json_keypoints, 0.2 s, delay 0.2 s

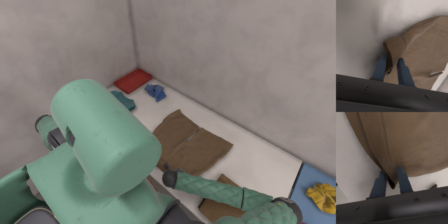R 424 23 37, 50 -1 -87, 87 0 50, 24. L 427 295 37, 50 0 -87, 87 -1 50, 24. Base. Camera 19 -218 1124, 52 45 -73, 65 -76 0
{"right": {"points": [364.5, 24.1, 141.3, 405.1, 23.2, 26.2, 443.4, 23.1, 48.2]}, "left": {"points": [367.5, 295.2, 141.4, 446.5, 294.7, 48.4, 408.4, 294.9, 26.4]}, "base": [0.0, 0.0, 0.000]}

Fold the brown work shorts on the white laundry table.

{"right": {"points": [341.9, 25.9, 175.7, 381.9, 26.7, 60.5, 420.1, 22.8, 82.1]}, "left": {"points": [344.3, 296.6, 175.9, 422.7, 293.9, 82.5, 384.6, 297.9, 60.8]}, "base": [0.1, 0.0, 0.000]}
